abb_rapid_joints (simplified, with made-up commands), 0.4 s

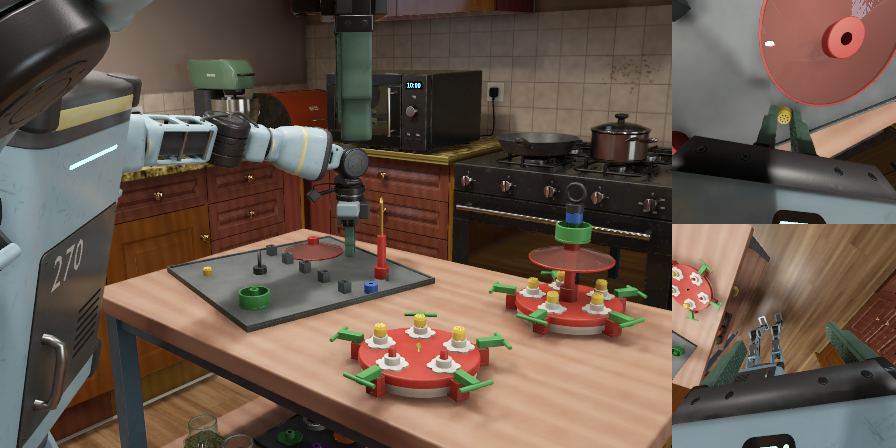R joints 140 45 -89 91 118 -115 52, 423 -266 423, 0 0 -100, 0 -100 0, 110. L joints 95 64 -101 40 102 -75 -33, 457 689 24, 0 1 -100, 14 99 1, 18. Torso joints 490. Base. Camera 399 -795 473, 2 97 -25, 100 -2 -2
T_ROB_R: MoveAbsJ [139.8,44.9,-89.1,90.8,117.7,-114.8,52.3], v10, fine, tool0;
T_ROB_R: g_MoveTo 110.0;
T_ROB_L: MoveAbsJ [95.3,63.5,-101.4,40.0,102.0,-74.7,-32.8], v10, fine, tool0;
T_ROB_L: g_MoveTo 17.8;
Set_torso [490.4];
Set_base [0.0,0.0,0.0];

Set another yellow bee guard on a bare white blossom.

T_ROB_L: MoveAbsJ [101.5,67.7,-100.6,51.9,97.4,-79.2,-25.6], v150, fine, tool0;
T_ROB_L: g_MoveTo 0.0;
Set_base [-0.1,0.0,0.0];
